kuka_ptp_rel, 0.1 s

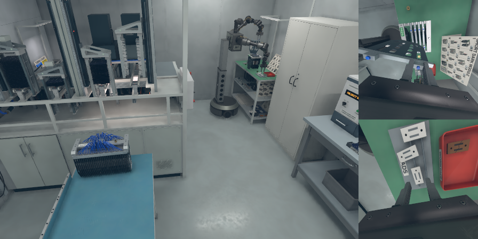R joints 83 42 -124 94 -52 -8 -133, 484 -355 85, 0 0 -100, 100 7 0, 38. L joints 134 3 -114 88 -71 44 65, 507 50 525, 0 0 -100, 95 -31 0, 23. Torso joints 944. Base. Camera -1268 -3736 1252, 8 86 -51, 99 -10 -1

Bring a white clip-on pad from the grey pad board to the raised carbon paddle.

R: PTP_REL {A1 0.04, A2 0.09, A3 -0.05, A4 0.09, A5 0.08, A6 -0.06, A7 -0.28}
L: GRIP(0.4)
